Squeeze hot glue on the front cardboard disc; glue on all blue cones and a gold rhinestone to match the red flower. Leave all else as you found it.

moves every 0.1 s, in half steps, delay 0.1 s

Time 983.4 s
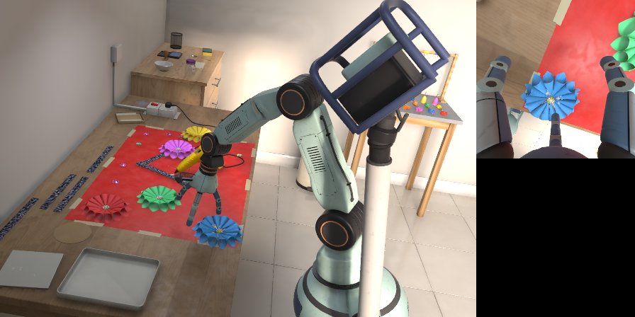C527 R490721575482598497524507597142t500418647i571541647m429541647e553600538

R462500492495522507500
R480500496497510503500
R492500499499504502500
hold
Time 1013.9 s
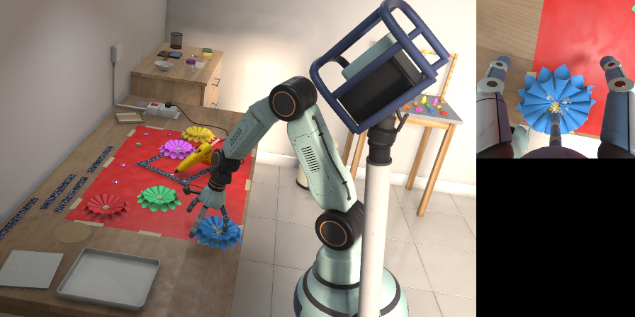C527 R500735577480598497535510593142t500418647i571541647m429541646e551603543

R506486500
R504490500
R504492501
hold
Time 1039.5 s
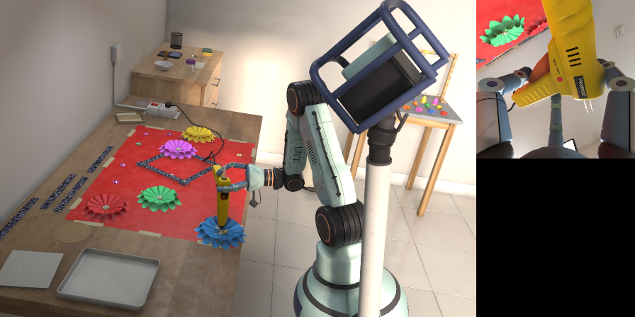C527 R510700597401509493496414449073t500450647i562534648m489508646e566612574

Rt499511499i494497502m502493497
Ri495497502m502494498
hold
Rt500510499
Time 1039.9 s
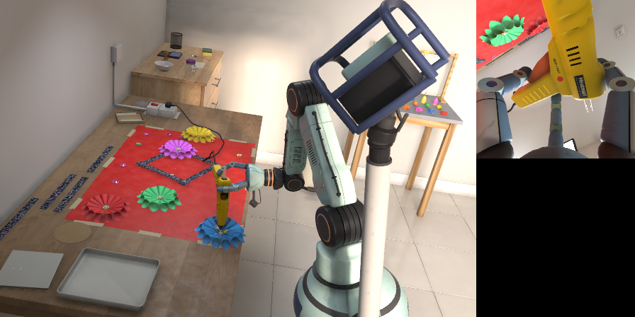C527 R510700597401509493496414449075t500450647i563535648m488508645e566612574

Ri495497501m501493498
R500496500
R500476500498500499500
R498460510494504498500
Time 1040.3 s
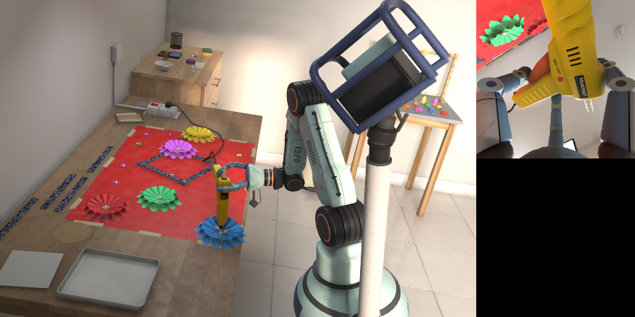C527 R510699597401509493496414450076t500449647i564535648m488509645e566610572

R489484556484522491500
R476516609471540486500
R473522642471552491500
R477512655477558497500
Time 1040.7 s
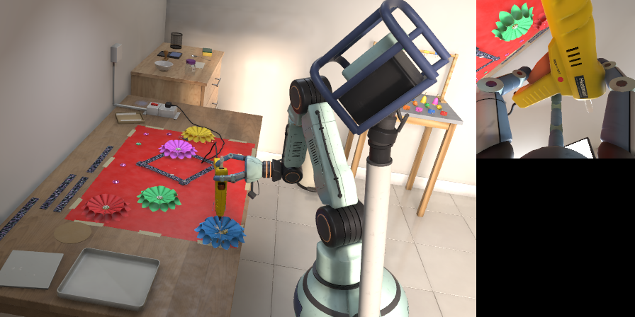C527 R507698614402516512481408465076t500449647i563535647m488509646e565609571

R482502652481558503500
R488498655482562508500
R494496655479564515500
R499496655474566522500
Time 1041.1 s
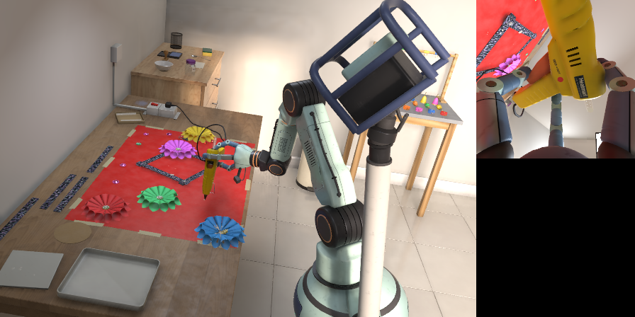C527 R504699649415516550475404489076t500449647i564534647m488509646e561614574

R499508648468570531500
R494528640466570538500
R479566612466560538500i496498501m502491497
R467600582468546532500
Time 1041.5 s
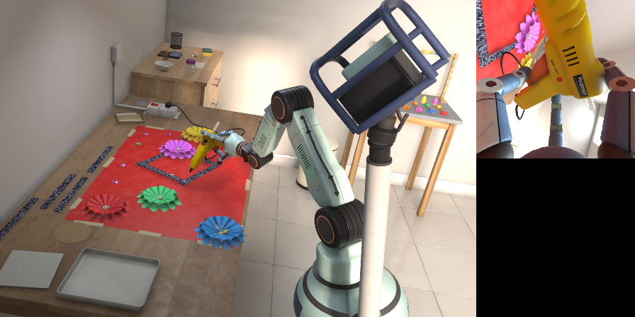C527 R504703681445515582500402518076t500449647i563534648m487509646e552626581

R476602540481524520500
R492586510
R501560498
R503536499
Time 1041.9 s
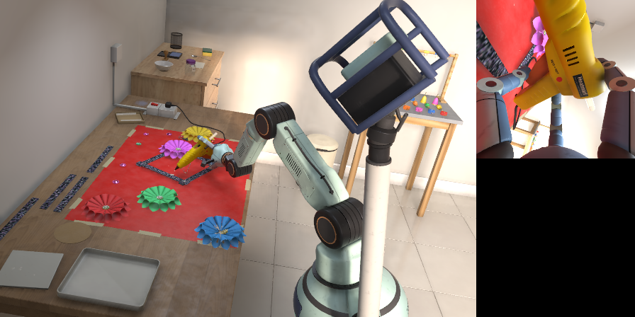C527 R501723689456519588516405528076t500449647i563534648m487509646e546641587

R500518500
R500512500
hold
R500504500
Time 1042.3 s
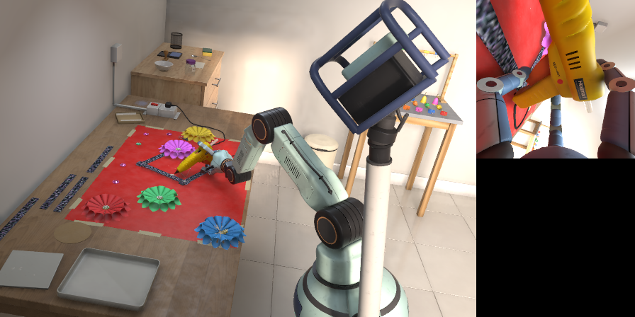C527 R501727689456519588516405528077t500449647i562535648m485509646e545643588

Rm506490496
hold
Rt500492500i499499502m498501500
Ri506503498
Rt500491500i506503498m497501500
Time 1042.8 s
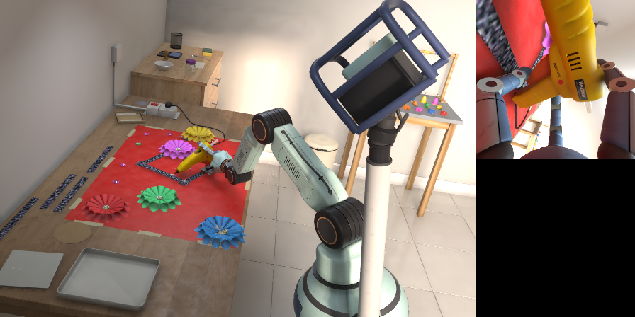C527 R501727689456519588516406528081t500446647i562536648m484510646e545643588

Rt500493500i506503498m497501500
Rt500498499i505503498m497500499
Rt500501500m497500500
Rt500503500i503502499m497501499
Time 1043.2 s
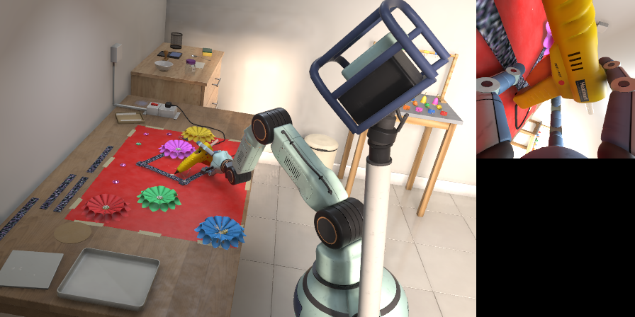C527 R501727689456519588516405528093t500440646i570540645m480511646e545643588

Rm497502500
Rt500502500i503502499m497502500
Ri503502499m496503501
Ri503502499m496503501
Ri503502499m496503501
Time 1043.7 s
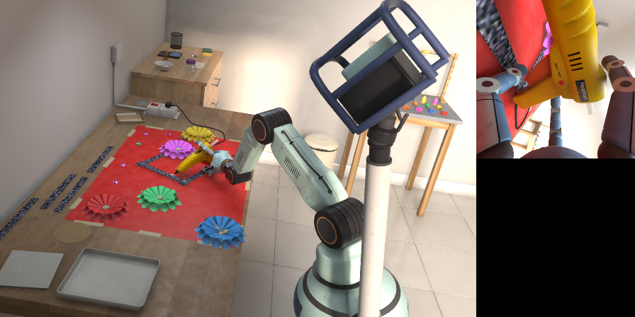C527 R501727689456519588516405528098t500442646i574542644m476514646e545643588

Ri503502499m496502500
R501500498i503502499
R504500491i503502499
R507498481i503502498
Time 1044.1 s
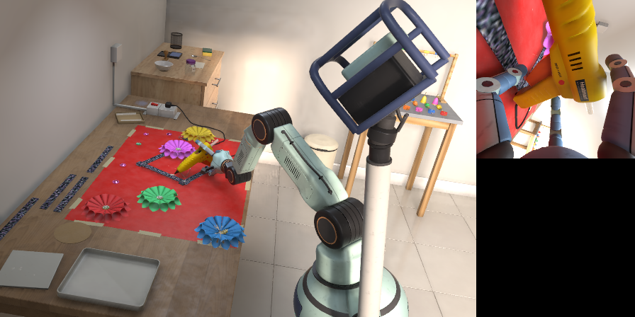C527 R501727688456519588516405528103t500442646i577544643m472516646e545643588

R514496469i503502498
R524494456
R529486443
R531480439
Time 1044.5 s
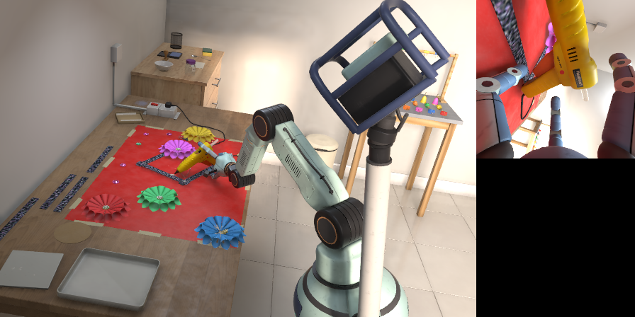C527 R506726679456519588516405528105t500442646i580546641m472516646e546637584

R520486461
hold
hold
hold
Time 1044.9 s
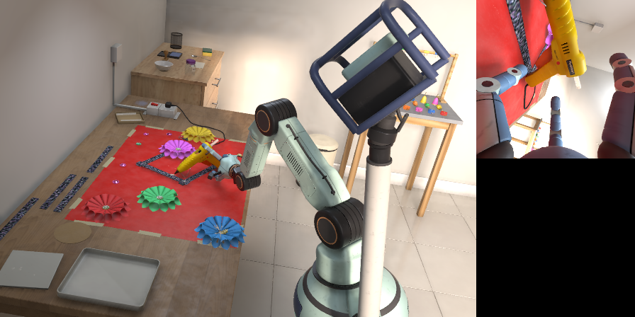C527 R508724674456519588516405528105t500442646i580546641m472516646e546633582

R462490487501494496500t500493500i483490505m478513501
R421478471505486493500t500481500i486492505m462522500
R391468454506480491500t500479500i493496504m463522500
R377462442506478491500t500485500m473516498
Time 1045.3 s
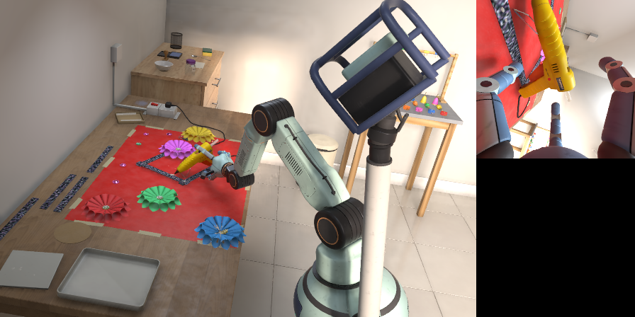C527 R493720668449519584509404527130t500426647i568539646m442534648e542631577

R370458431504476491500
R381454427499478491500t500496500
R437456436474494500500
R501466449444516510500
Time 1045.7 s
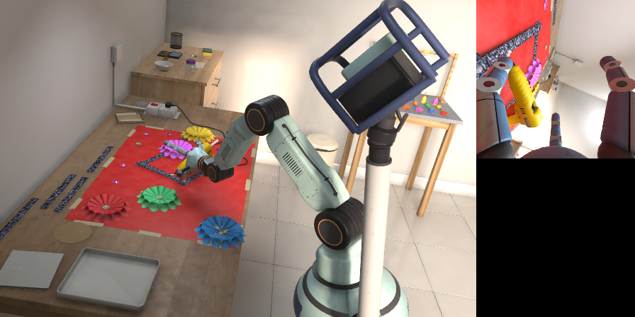C527 R470711654440525576502406533142t500418647i571541646m429541647e538624565

R551492443424534517500
R576520427417542519500
R582520403423534504500
R576506386436516487500
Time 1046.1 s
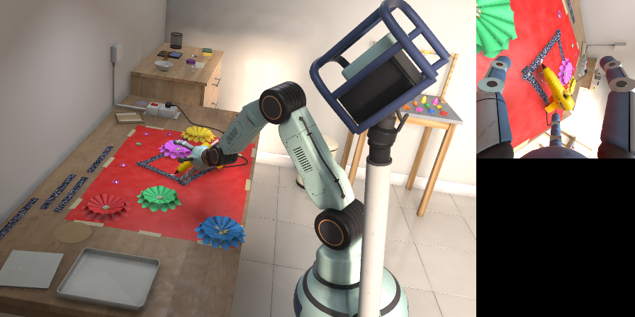C527 R484712637454561565525439575142t500418647i571541646m429541647e549608552

R573488372445504480500
R575482366450496474500
R581508373452494470500
R582540380449500471500
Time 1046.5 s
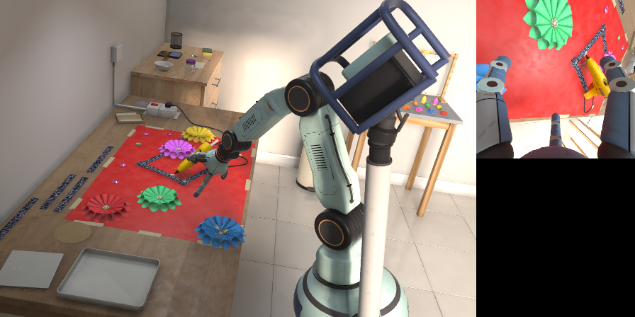C527 R501712607467587537517467593142t500418647i571541646m429541647e562596537

R570560379442514479500
R554566381441526487500
R534552410451528493500
R517536440465522497500
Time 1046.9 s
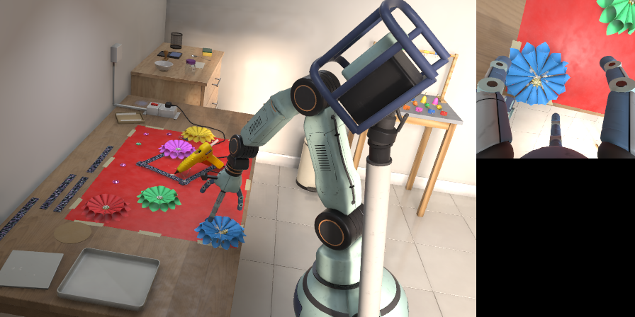C527 R513724582479598503530503595142t500418647i571541646m429541647e562596537

R507518473481512499500
hold
hold
hold
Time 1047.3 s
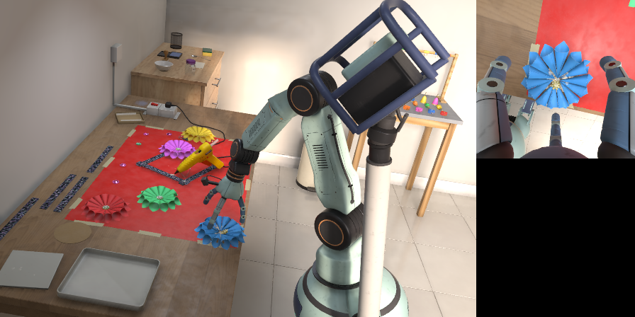C527 R514726578480598496535511593142t500418647i571541646m429541647e561596538

hold
R479514494
R460528488502500501500
R463534490
R474534494
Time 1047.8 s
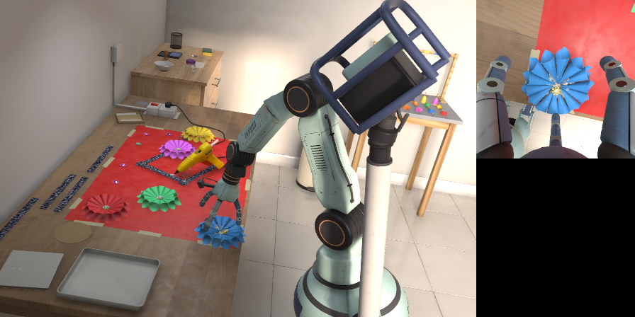C527 R508730577480598497535510593142t500418647i571541646m429541647e556599541

R480524496
R481514499
R485508500
R487506499
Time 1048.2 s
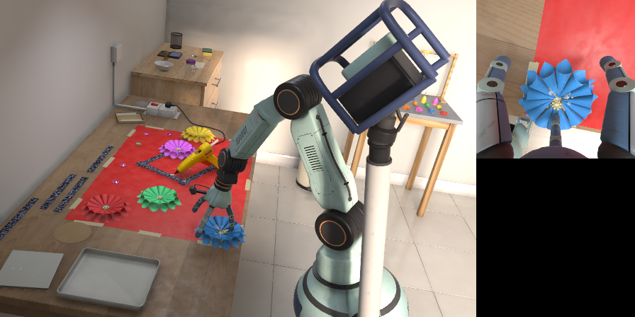C527 R504735576480598497535510593142t500418647i571541646m428542646e552602542

R487506499m502499501
R489506500
R492504499m503498501
R494504500
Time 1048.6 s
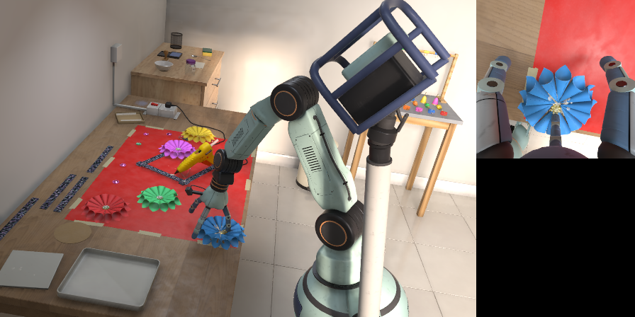C527 R502735576480598497535510593142t500418647i571541646m427542646e551603543

hold
Rm504498502
Rm505497502
Rm506497503
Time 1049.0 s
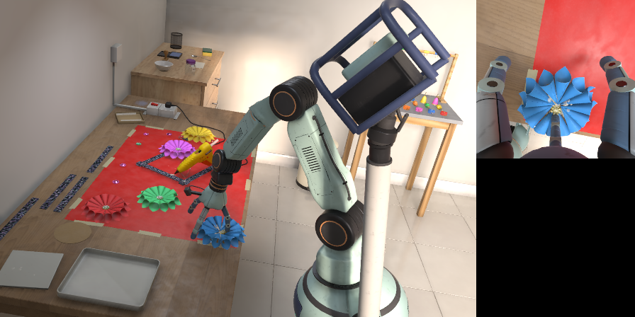C527 R501736576481598497535510593142t500418647i571541646m427542645e550603543

hold
hold
Rm505498502
Rm505498502
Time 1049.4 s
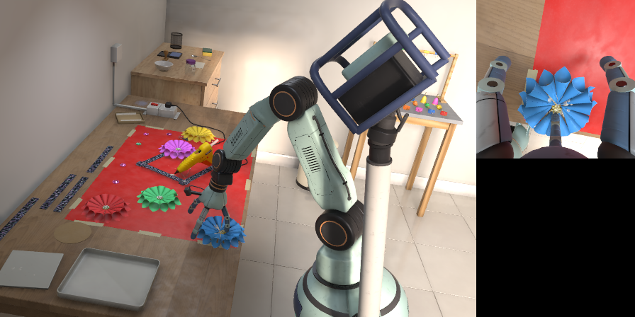C527 R501736576481598497535510593142t500418647i571541646m429541646e550603543

hold
R498500499
R498496499
R497492501
R499488502
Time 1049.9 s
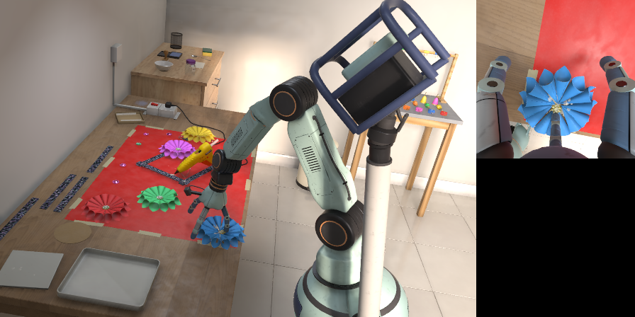C527 R501735576480598497535510593142t500418647i571541646m432540648e551603543

R500490500m498501499
Rm497502499
Rm496502499
hold
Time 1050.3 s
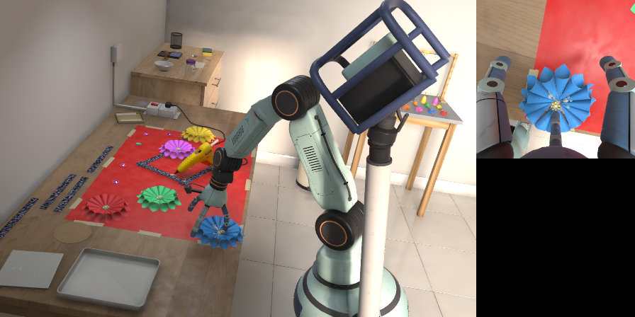C527 R501734576479598497535510593142t500418647i571541646m430541647e552602542

hold
hold
R500492500
R502486501
R517480505
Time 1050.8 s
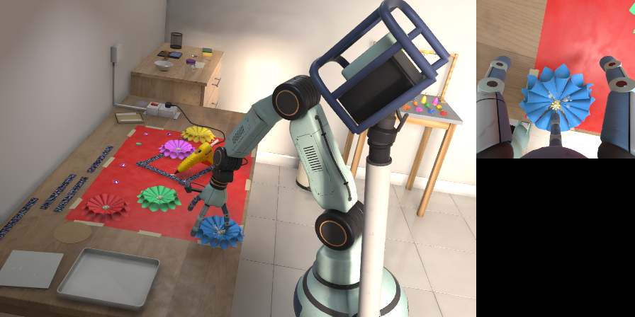C527 R501732576479598497535510593142t500418647i571541646m429541647e553601541

R534478507
R546486510
R548498508
R534504507
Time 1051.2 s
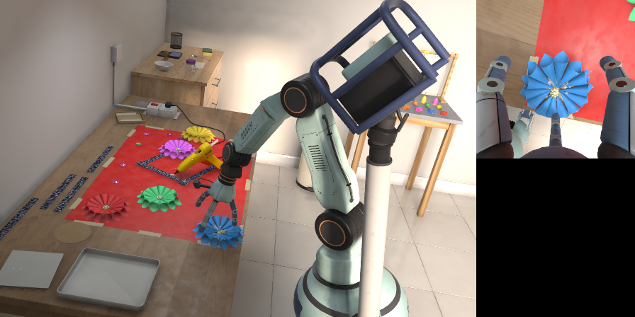C527 R510729578479598497535510593142t500418647i571541646m429541647e558598540

R517502505
hold
hold
hold
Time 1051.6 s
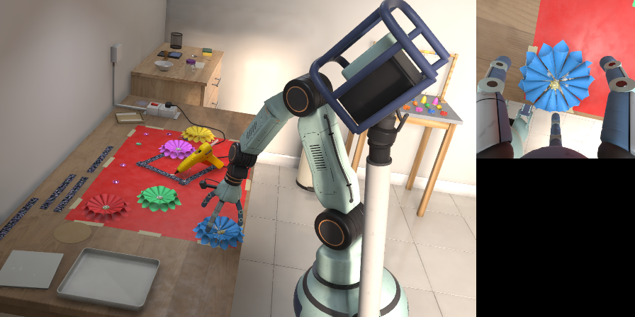C527 R512729578479598497535510593142t500418647i571541646m429541647e559598540

hold
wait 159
R492502499
R480502496
R462504493
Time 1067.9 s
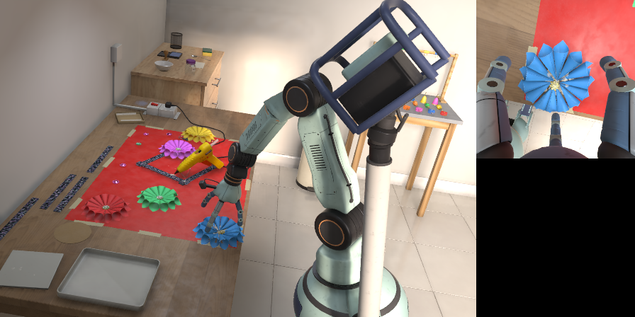C527 R511730578479598497535510593142t500418647i571541646m429541647e558599540

R447506492
R438506493
R439508491
R444514490
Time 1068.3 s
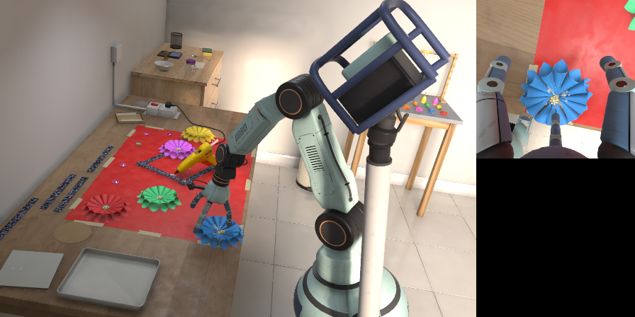C527 R499731577480598497535510593142t500418647i571541646m429541647e551602542

R451518493
R471518497
R492516499
hold
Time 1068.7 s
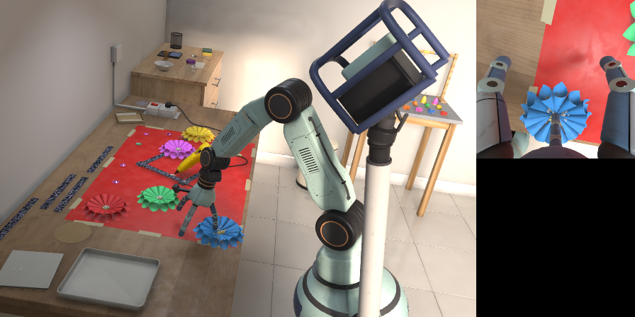C527 R491735575480598497535510593142t500418647i571541646m429541647e546606543

R502502501
hold
hold
R502502501
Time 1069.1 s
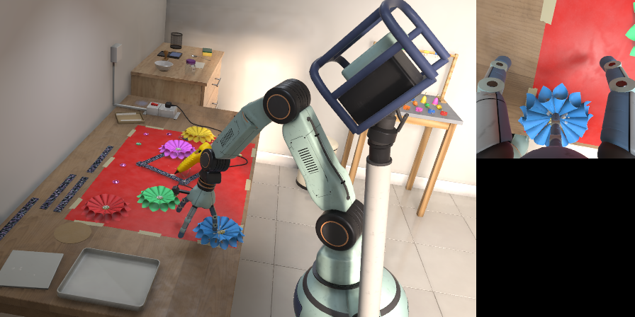C527 R491735575479598497535510593142t500418647i571541646m429541647e546606543

R506504500
hold
hold
Rm500500499
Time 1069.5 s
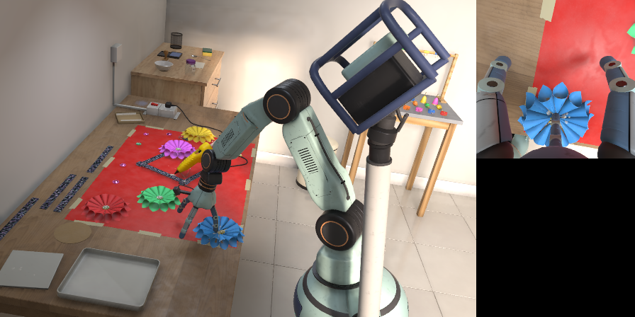C527 R492736575479598497535510593142t500418647i571541646m429541647e546606543

hold
hold
R502500501
R504502501
hold
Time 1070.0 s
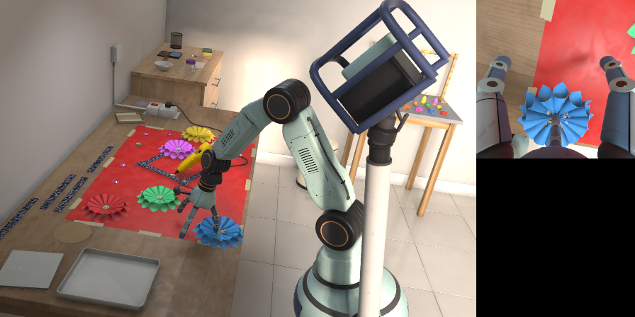C527 R492736576479598497535510593142t500418647i571541646m429541646e547606544

hold
hold
R503500499
R504500500
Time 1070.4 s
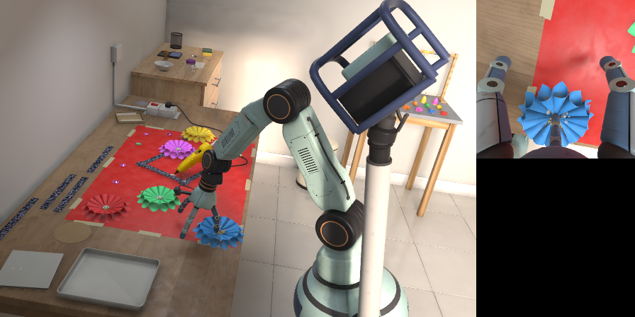C527 R492736576479598497535510593142t500418647i571541646m429541646e547606544

hold
R502500501
hold
hold
R503500499
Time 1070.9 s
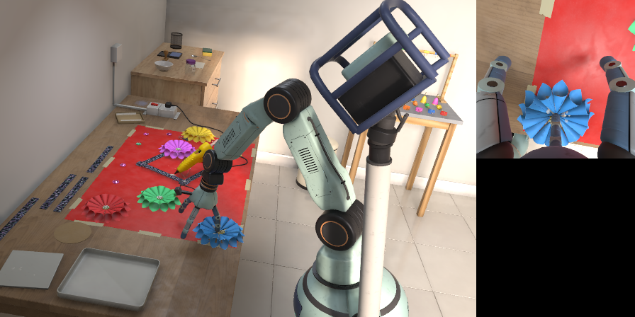C527 R493736576479598497535510593142t500418647i571541646m429541646e547605544

R504500500
hold
R502500501
hold
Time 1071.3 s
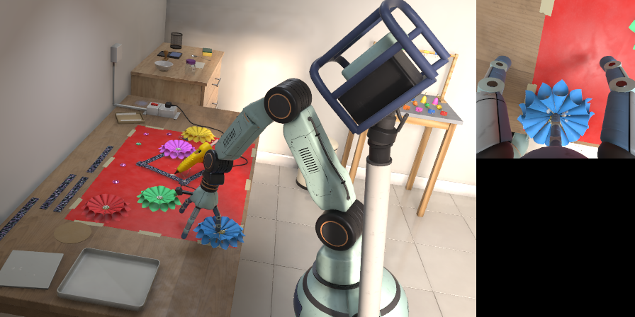C527 R494736576479598497535510593142t500418647i571541646m429541646e547605544

hold
hold
R503500499
R504500500
R504500501
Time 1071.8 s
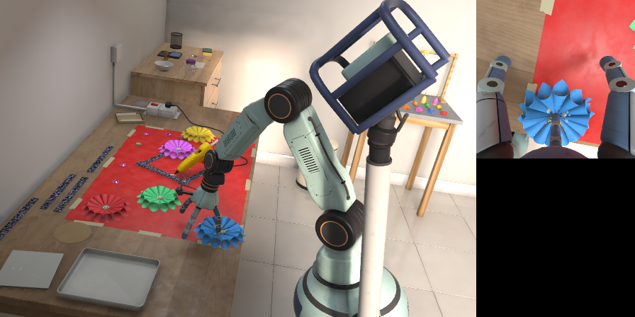C527 R494736576479598497535510593142t500418647i571541646m429541646e547605543

hold
hold
hold
R503500499
R506500500
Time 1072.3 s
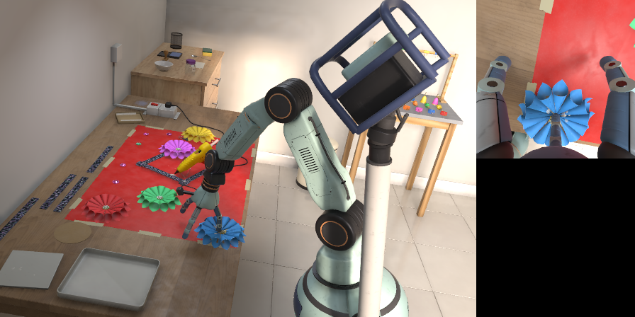C527 R495736576479598497535510593142t500418647i571541646m429541646e547605543

hold
hold
hold
hold
